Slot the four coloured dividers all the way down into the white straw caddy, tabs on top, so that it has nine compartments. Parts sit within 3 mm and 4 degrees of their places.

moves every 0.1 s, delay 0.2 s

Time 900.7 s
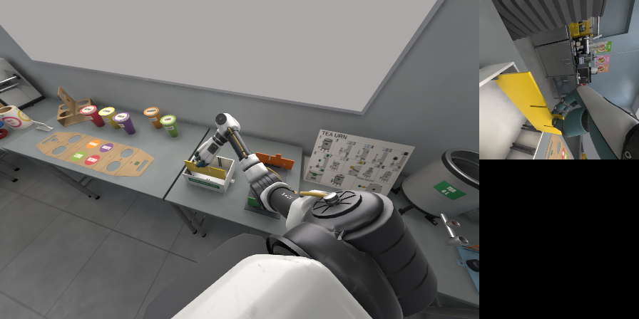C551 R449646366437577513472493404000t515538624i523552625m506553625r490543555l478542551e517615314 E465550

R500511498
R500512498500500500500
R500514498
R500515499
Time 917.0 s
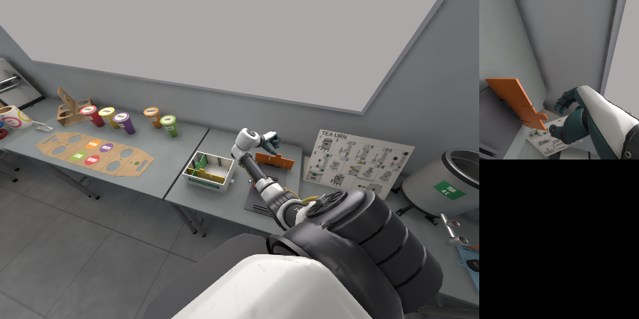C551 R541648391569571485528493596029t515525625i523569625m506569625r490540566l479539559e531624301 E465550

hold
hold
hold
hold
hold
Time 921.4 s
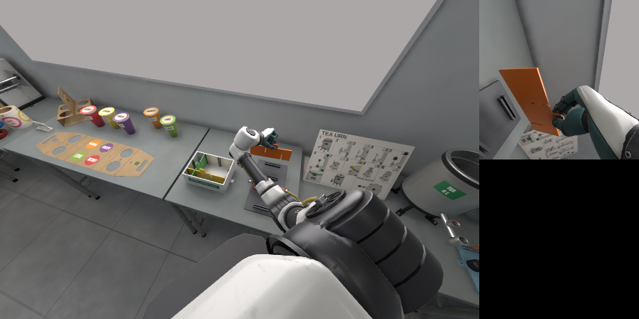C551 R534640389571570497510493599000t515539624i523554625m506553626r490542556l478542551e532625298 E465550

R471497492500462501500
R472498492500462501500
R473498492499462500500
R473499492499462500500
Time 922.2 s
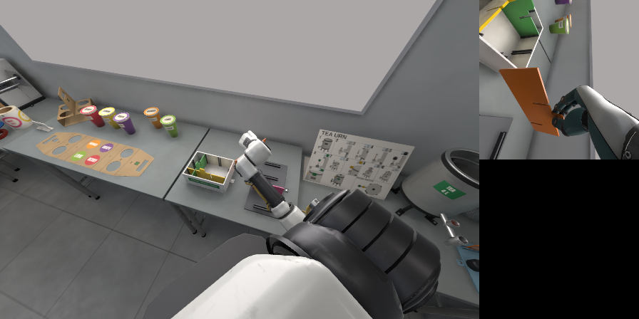C551 R509636386540571558421495561000t515539624i523554625m506553626r490542556l478542551e549629282 E465550

R474499495499462500500
R474499496499462500500
R475499497499462500500
R475500498499463500500
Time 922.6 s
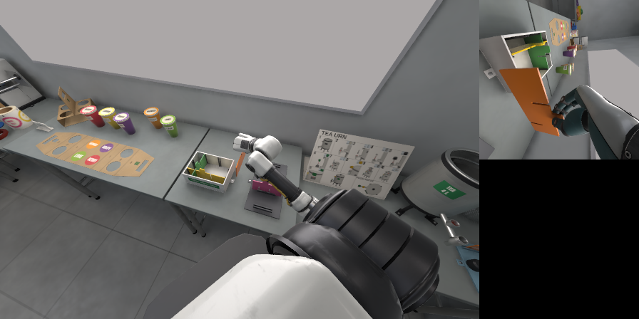C551 R498636384507571570401496514000t515539624i523554625m506553626r490542556l478542551e564621288 E465550

R475500498498463500500
R474499498499463500500
R474498499499462500500
R472498499499462500500
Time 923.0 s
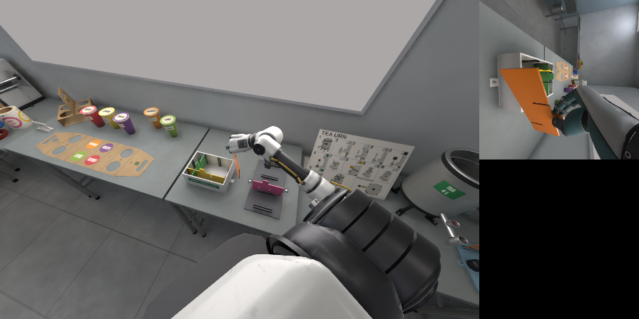C551 R486637383473572564407497464000t515539624i523554625m506553626r490542556l478542551e569612300 E465550

R471497499499462500500
R468497498499463500500
R463497498500465499500
R459498497500469499500t500516494r500501500
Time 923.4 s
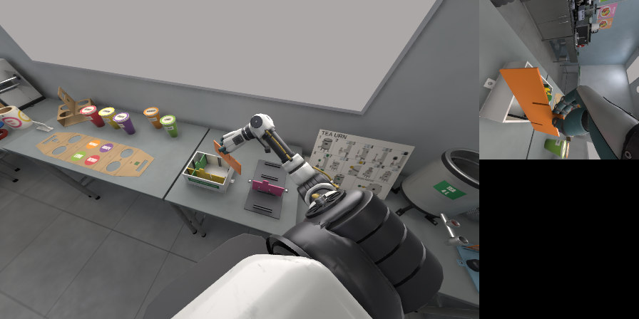C551 R475637382445572543436497423000t515539624i523554625m506553626r490542556l478542551e552612313 E465550

R460499495500477499500
R467500494500485499500
R477502495
R487501497
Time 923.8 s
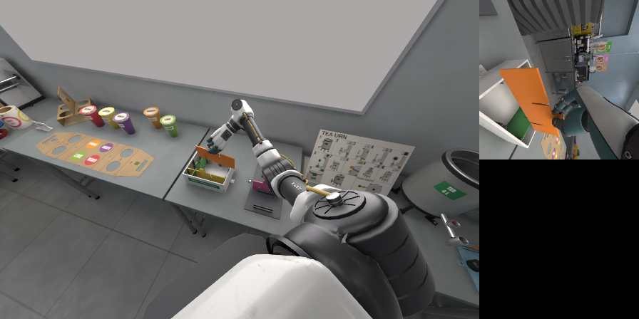C551 R459637380432572516473496404000t515539624i523554625m506553626r490543556l478542551e524607323 E465550

R495500498500500500500
hold
hold
hold
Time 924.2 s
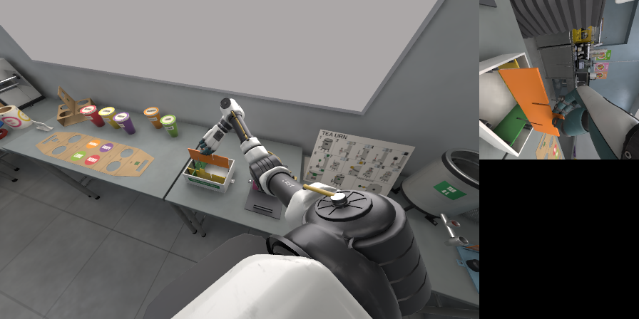C551 R453638379432572512479497402000t515540624i523554625m506553626r490543556l478542551e516604324 E465550

hold
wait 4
R501498498
hold
hold
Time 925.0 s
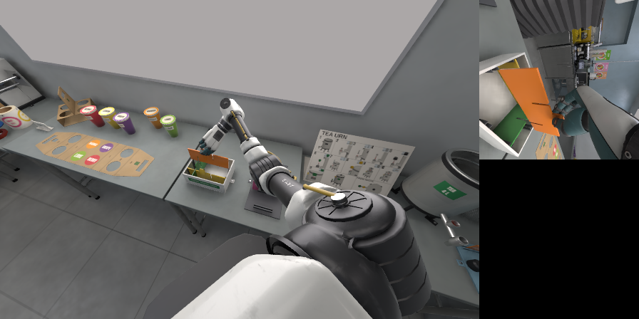C551 R453638379432572512479496402000t515539624i523554625m506553626r490543556l478542551e516604324 E465550

hold
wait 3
R500501498500500499500
R500503498
R500505498
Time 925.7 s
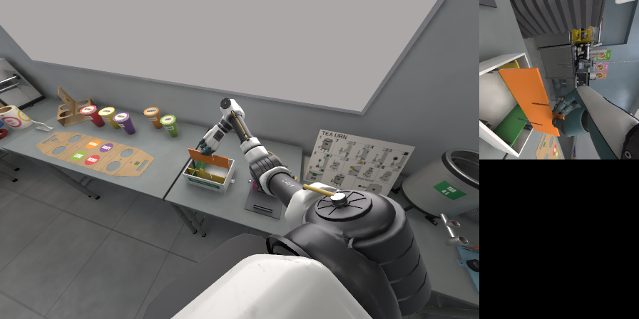C551 R453638379432572512479496402000t515539624i523554625m506553626r490543556l478542551e516604324 E465550

R500506499
R500507499
R499507499
R499506498
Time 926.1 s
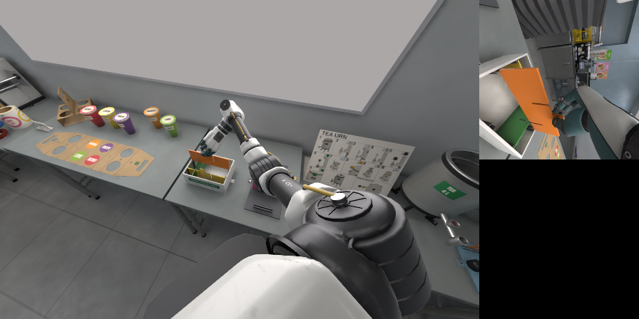C551 R453641379432573512479497402000t515539624i523554625m506553626r490543556l478542551e516605324 E465550

R500505498
hold
hold
hold
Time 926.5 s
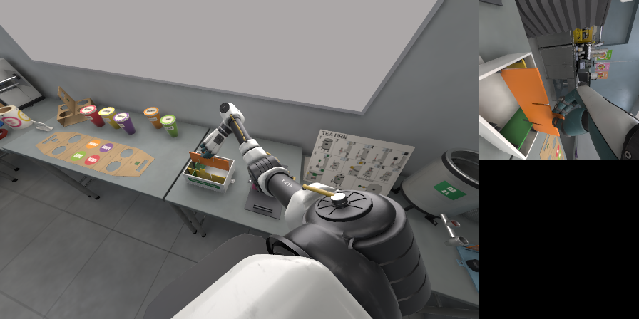C551 R453644378432573512479496402000t514540624i523554625m506553626r490543556l478542551e515605324 E465550

R500503498
R500507498
R500511499
R500513499
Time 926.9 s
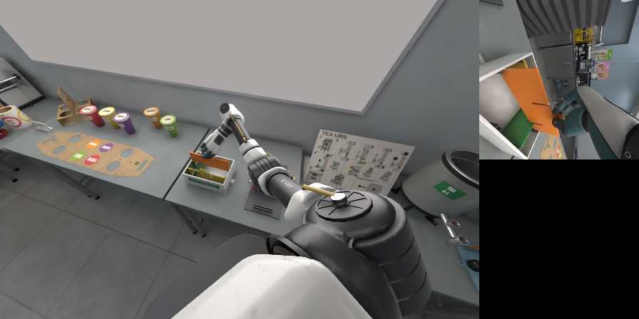C551 R453645379432573512479497402000t514540624i523554625m506553626r490543556l478542551e515605324 E465550

R500513499
R500512498t499516494i498493497
R500512498
R499514498
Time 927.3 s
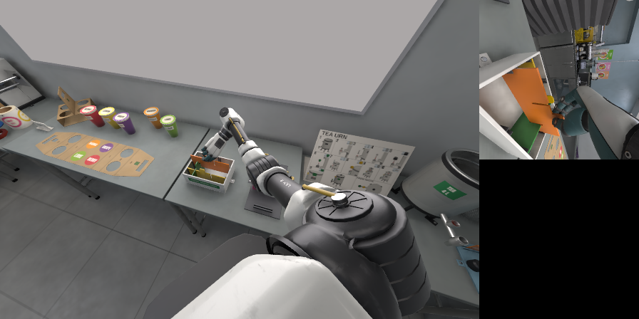C551 R453650379432573512479496402000t514540624i523554625m506553626r490543556l478542551e514604324 E465550

R499514499
R500513499
R500510498
R500507498
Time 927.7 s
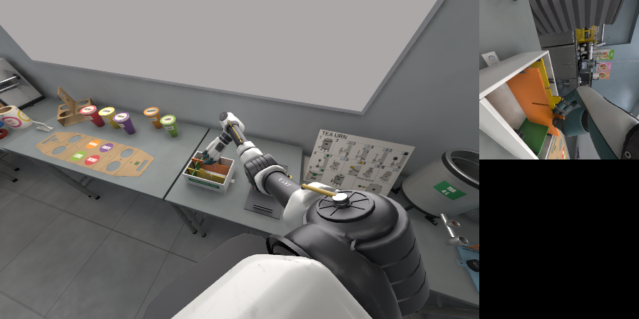C551 R453657379432573512479496402000t514540624i523554625m506553626r490543556l478542551e512603325 E465550

R501504498
R501502499
hold
hold
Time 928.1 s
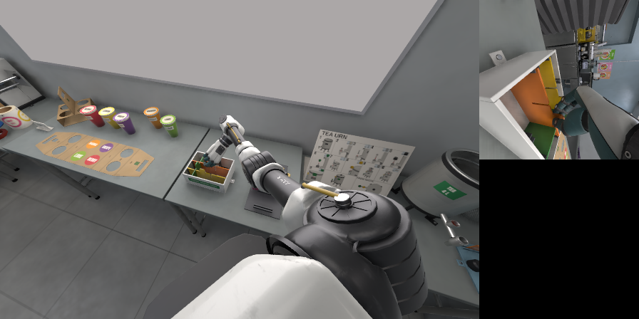C551 R453661379432573512479496402000t514540624i523554625m506553626r490543556l478542551e510601326 E465550

R500499498
hold
hold
Rt500508498i500496499m500496498
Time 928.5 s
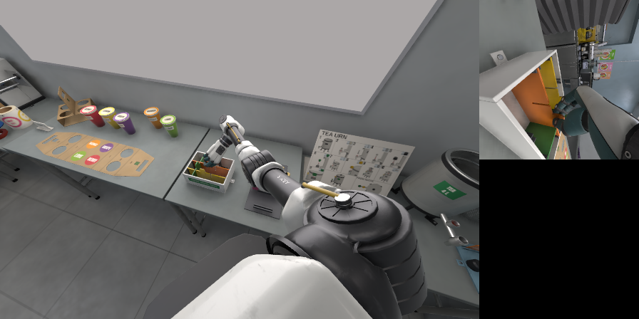C551 R453661379432573512479497402000t514540624i523554625m506553626r490543556l478542551e510600326 E465550

R500498498t501500500i500500501m500499500
Rt500498500i500502500m500502500
R500496498t500496500i500504500m500504500
R500489499t500490499i501513500m500512499r500499502l500499501
R501480498t501487500i500514500m500514500r500500504l501497503
R505472496500502499500t501490500i500509500r500499504l500499504
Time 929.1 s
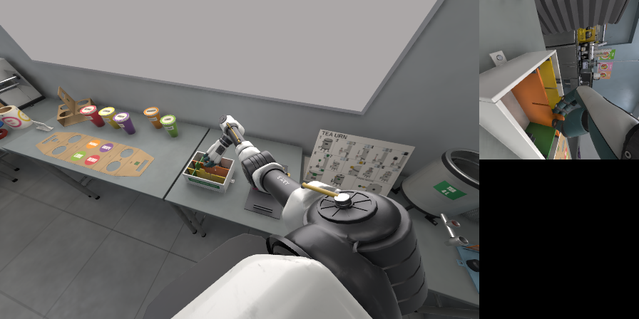C551 R453660379432573512479496402006t514536625i523557625m506556626r490543556l478542551e510601326 E465550

R509466494500504499500m500505500r500497504l500499503
R514468491499510498500t500499500m500501500r500497504l501499506
R519476489498516497500r500498504
R522483487498521496500r500500502
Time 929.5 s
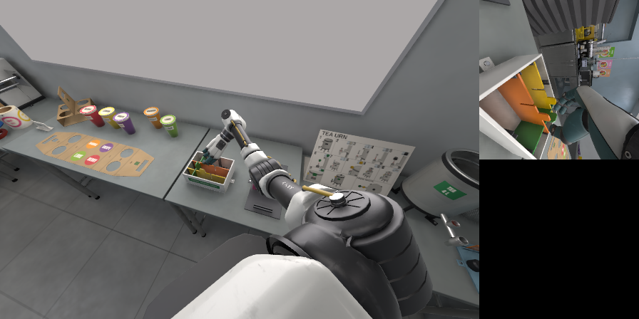C551 R456649378434574515475497403029t515525624i523569626m506569625r490541561l478540555e516606322 E465550

R523486486497527495500r500500502
R524489484495535494500
R525492483493541494500r500500502
R524493483492544494500r500501501
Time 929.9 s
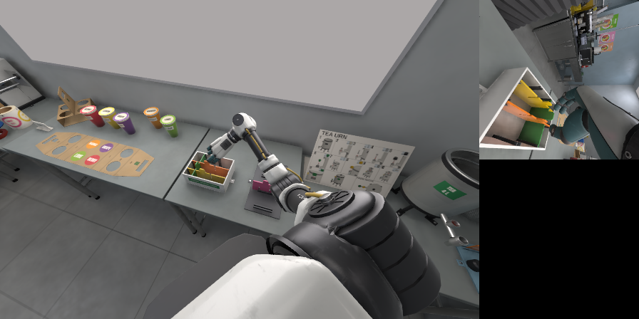C551 R465644374447579531446497416029t515525624i523569626m506569626r490540565l479539559e534616313 E465550

R523494485491544495500
R522496487490544497500
R523498488490544498500
R523498489490545499500
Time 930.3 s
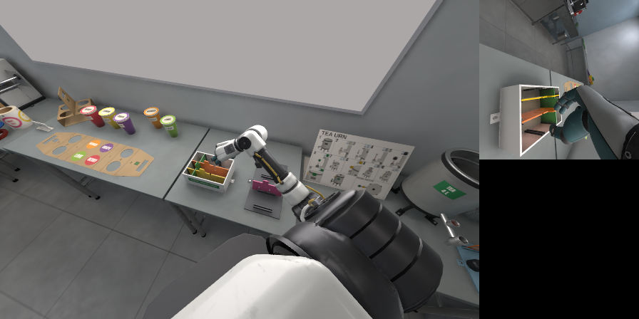C551 R476642369477586545408496461029t515525624i523569626m506569626r490540566l479539559e551621299 E465550

R524498489490545501500
R525499490490544502500
R526500490490544503500
R526500490490545505500
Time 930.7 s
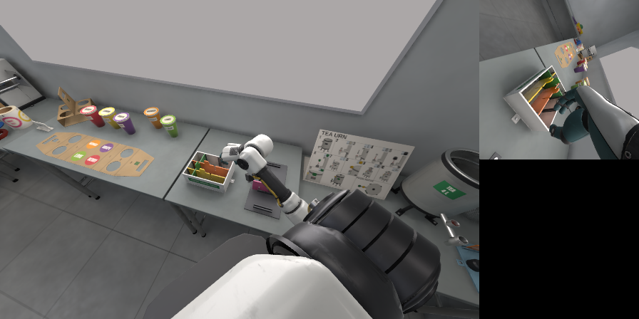C551 R487642365503592538403494522029t515525624i523569626m506569626r490540566l479539559e553626286 E465550

R526500490491545506500
R526501490493545507500
R527501490494544508500
R528503489495545509500
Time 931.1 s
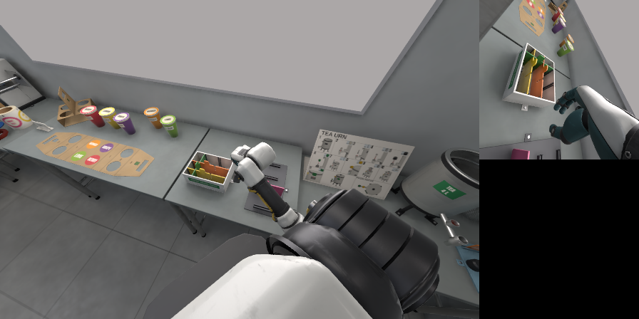C551 R498642361513597520433494574029t515525624i523569626m506569626r490540566l479539559e549630276 E465550

R530504489497545509500
R532506487498544509500
R534509486499539509500
R536512485500531507500
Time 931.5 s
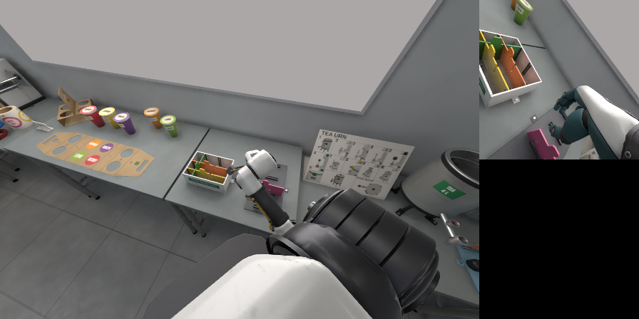C551 R510643356508599508488493599029t515525624i523569626m506569626r490540566l479539559e547631268 E465550

R532513487500522504500
R522511490500511502500
R512507494500504500500
hold
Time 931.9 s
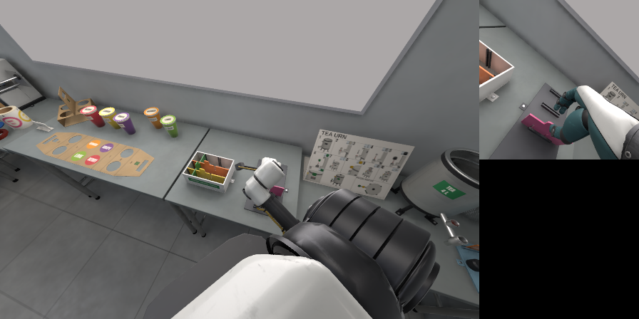C551 R523648351502600507527493596029t515525624i523569626m506569626r490540566l479539559e558628263 E465550

hold
hold
hold
hold
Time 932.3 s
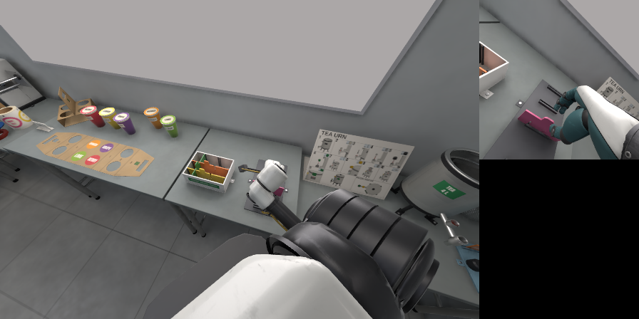C551 R525649350502600507529493596029t515525624i523569626m506569626r490540566l479539559e563626261 E465550

R498500501
hold
R497500501
hold
hold
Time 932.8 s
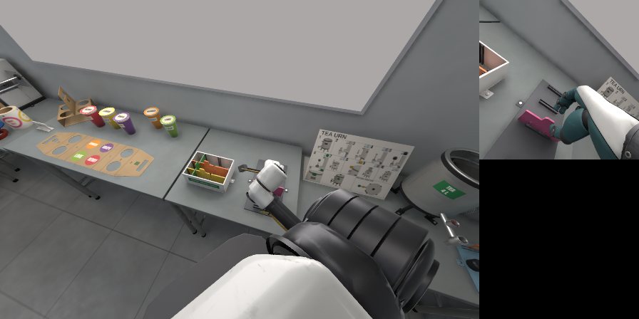C551 R525649350502600506528493596029t515525624i523569626m506569626r490540566l479539559e562626262 E465550

hold
R499504500t500505500i500494500m500494500
R499511500500501500500
R499517500t500505500i500494500m500494500
R499520499t500505500i500494500m500494500
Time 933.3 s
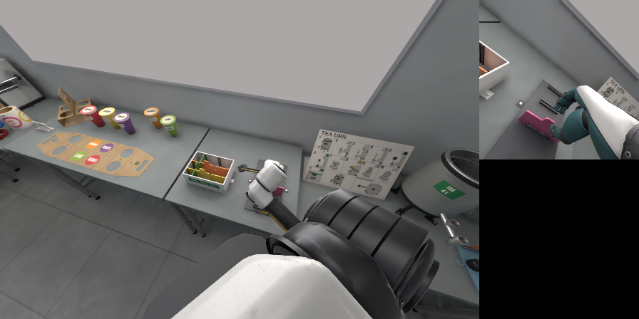C551 R524650350502600507528493596027t515526624i523567626m506568626r490540566l479539559e562626261 E465550

R499517499t500504500i500494500m500494500
R499512500t500505500i500494500m500494500
R499506500t500505500i500494500m500494500
R499502500t500505500i500494500m500494500
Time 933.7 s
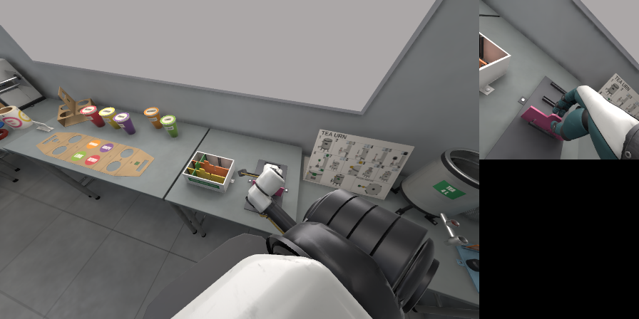C551 R525657350502600506529493595012t515532625i523559626m506559626r490540566l479539559e561627258 E465550

Rt500505500i500494499m500494499
Rt500501499i500497499m500499499
Rt501507497i499496498m500497498r500500499
Rt501514495i498494498m500495497r500500497l500500498
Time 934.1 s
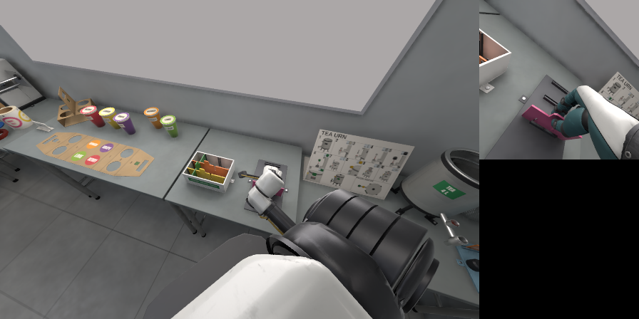C551 R525659350502600506529493595001t515536625i524553626m506553626r490540566l479539559e560627257 E465550

Rt502517494i498493497m500493496
R498498500i498492497r500500497l501500497
R498495500m499493496r500500497
R498491500l501501497
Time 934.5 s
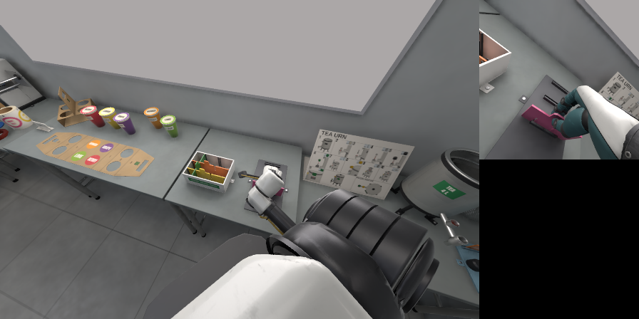C551 R525659350502600506529493595000t515538624i523552626m507553625r490540564l479539558e560627257 E465550

R499488500r500500497
R499486500
R499486500r500500497l500500498
R499488500500500500500
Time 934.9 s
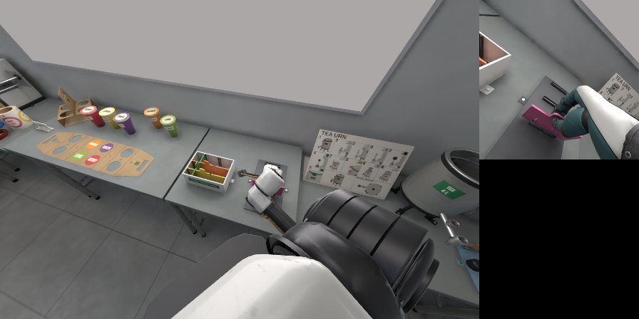C551 R525657350502600506529493595000t515538624i523552626m506552625r491540560l480540555e561627258 E465550

hold
Rr499501498l500501499
hold
hold
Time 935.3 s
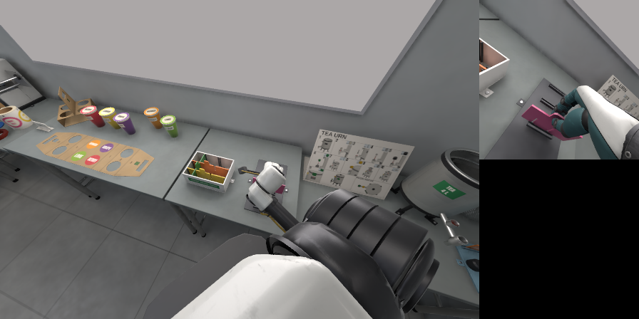C551 R525653350502600507529493595000t515538624i523552626m506552625r491540558l479540553e562626260 E465550

R498491500r500502499l500501499
R495483501
R488472503500497500500
R479467506500493500500
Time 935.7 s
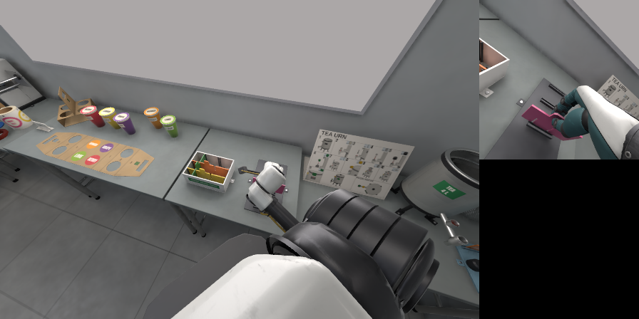C551 R525652350502600506529493595000t515538624i523552626m506552625r490541556l479541552e562626260 E465550

R467468510500483500500
R457474513500473500500
R454483514500466500500
R456489513500464500500
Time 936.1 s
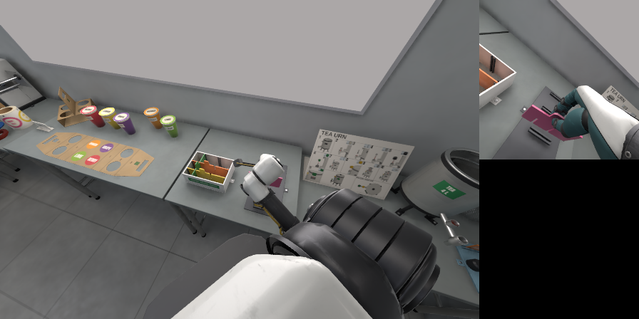C551 R517641352501600507519493598000t515538624i523552626m506552625r490543556l478542551e554629266 E465550

R459495513500464500500
R459497513500464500500
R458499513500464500500
R457499512500464500500
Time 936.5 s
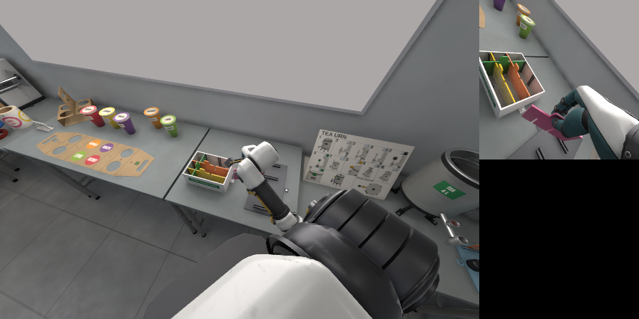C551 R500636358498600506472493596000t515538624i523552626m506552625r490543556l478542551e548630276 E465550

R457499513500464501500
R458499513499464501500
R458499513499466500500
R457499513500469500500
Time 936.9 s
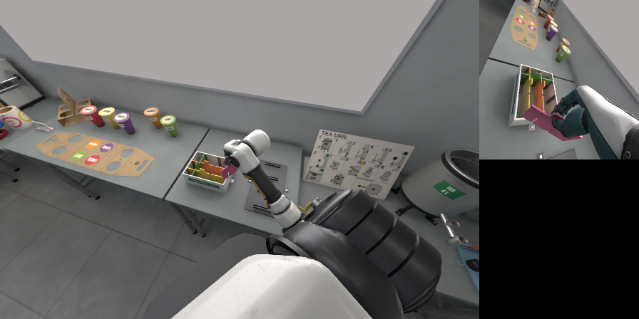C551 R484636363496600505430494571000t515538624i523552626m506552625r490543556l478542551e541629287 E465550

R459500512500477500500
R464501510500485500500
R474502506500492501500
R484502503
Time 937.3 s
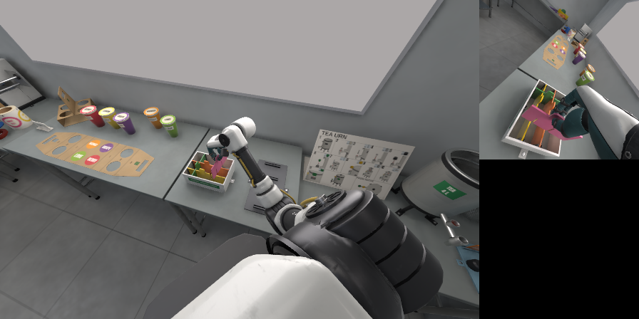C551 R467636368495600502407495536000t515538624i523552626m506552625r490543556l478542551e527625299 E465550

R493501501
hold
hold
hold
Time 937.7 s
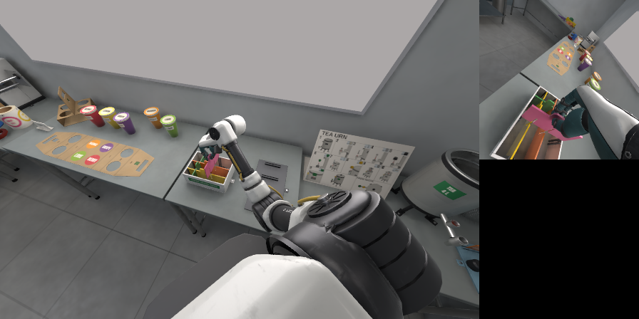C551 R460638370494600501405494529000t515538624i523552626m506552625r490543556l478542551e519624301 E465550

Rm500494498
hold
R500497498
R501497497
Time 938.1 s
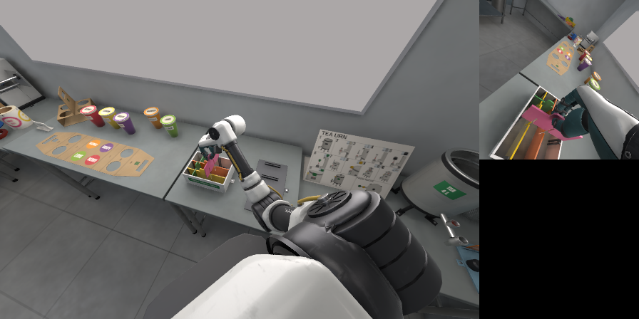C551 R460638370494600501405494530000t515538624i523552626m506553625r490543556l478542551e519624301 E465550

Rm499493496
hold
hold
hold
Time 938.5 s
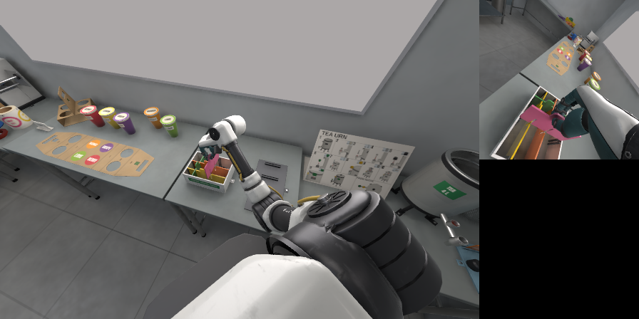C551 R460637370494600501405494530000t515538624i523552626m507553626r490543556l478542551e519624300 E465550

hold
hold
R500500499503500501500
R501503499504501502500
R501504498503501501500
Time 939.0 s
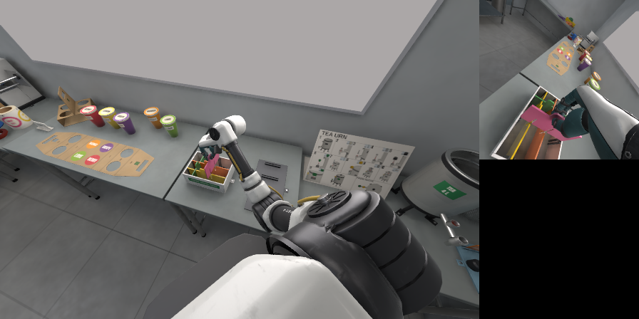C551 R460637370494600502405494530000t515538624i523552626m507552625r490543556l478542551e519624300 E465550

R500503499
R499502499501500500500
R499503499
R500505498
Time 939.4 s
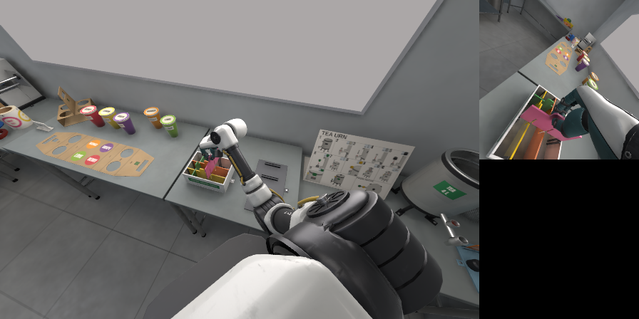C551 R460639370492600505405491530000t515538624i523552626m507552625r490543556l478542551e520625298 E465550

R500506499
R500507499
R500506499
hold
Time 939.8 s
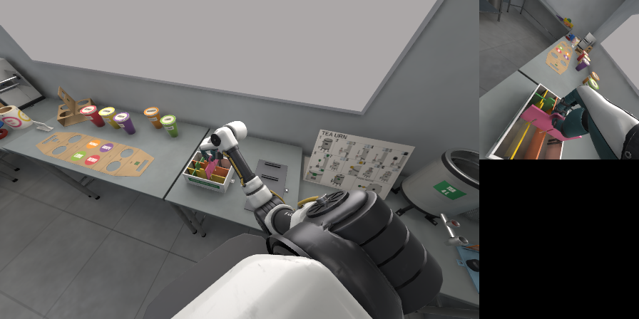C551 R460642370492600506405491530000t515538624i523552626m507553625r490543556l478542551e521625297 E465550

hold
hold
R499503498
R499508498
R499513498
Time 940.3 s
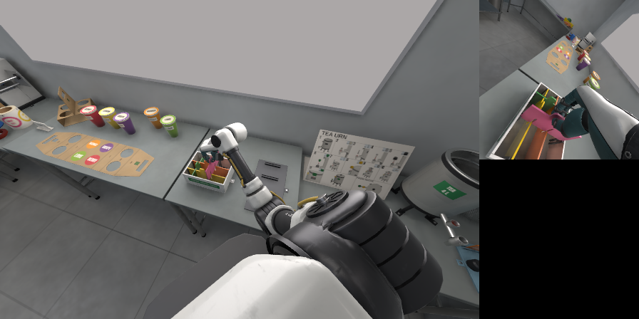C551 R460644370492600506405491530000t515538624i523552626m507553625r490543556l478542551e521626297 E465550

R499514498
R499513498
R500512498
R500512499
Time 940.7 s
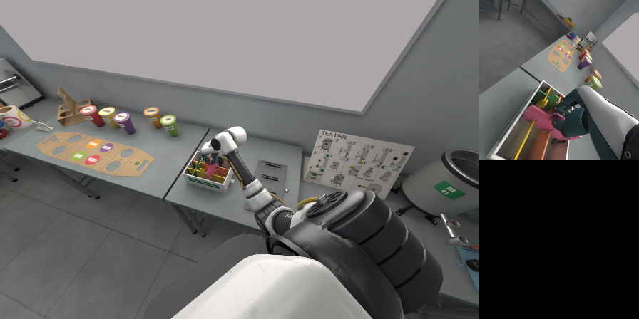C551 R460648370492600506405491530000t515538624i523552626m507553625r490543556l478542551e521626295 E465550

R500514499
R499515499
R500514499
R500511499
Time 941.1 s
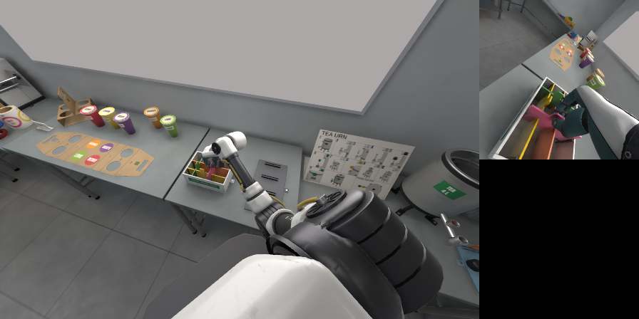C551 R460654370492600506405491530000t515538624i523552626m507553625r490543556l478542551e522627294 E465550

R500508499
R499504499
R500502499
hold
